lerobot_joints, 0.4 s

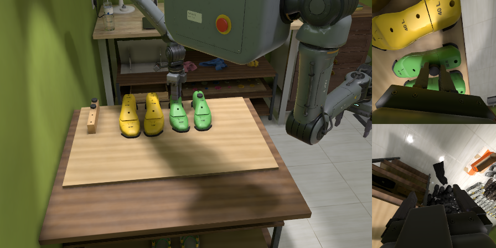R joints -1 0 4 101 1 -99 -5, 425 -276 162, 0 0 -100, 0 -100 0, 94. L joints 43 79 -99 108 -37 -22 40, 235 438 107, 0 0 -100, 93 37 0, 26. Torso joints 639. Base. Camera -768 -568 892, 61 57 -55, 68 -73 -1
{"right_j1.pos": -1.2, "right_j2.pos": 0.1, "right_j3.pos": 4.1, "right_j4.pos": 100.6, "right_j5.pos": 1.1, "right_j6.pos": -99.5, "right_j7.pos": -5.2, "right_grip.pos": 100, "left_j1.pos": 42.8, "left_j2.pos": 79.1, "left_j3.pos": -99.3, "left_j4.pos": 107.6, "left_j5.pos": -36.8, "left_j6.pos": -22.4, "left_j7.pos": 39.8, "left_grip.pos": 28, "t1.pos": 638.9, "forward.pos": 0.0, "left.pos": 0.0, "turn_left.pos": 0.0}

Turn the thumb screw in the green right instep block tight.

{"right_j1.pos": -1.2, "right_j2.pos": 0.1, "right_j3.pos": 4.2, "right_j4.pos": 100.7, "right_j5.pos": 1.1, "right_j6.pos": -99.5, "right_j7.pos": -5.2, "right_grip.pos": 100, "left_j1.pos": 43.7, "left_j2.pos": 79.1, "left_j3.pos": -100.5, "left_j4.pos": 107.8, "left_j5.pos": -36.5, "left_j6.pos": -22.5, "left_j7.pos": -11.7, "left_grip.pos": 0, "t1.pos": 638.9, "forward.pos": 0.0, "left.pos": -0.1, "turn_left.pos": 0.0}
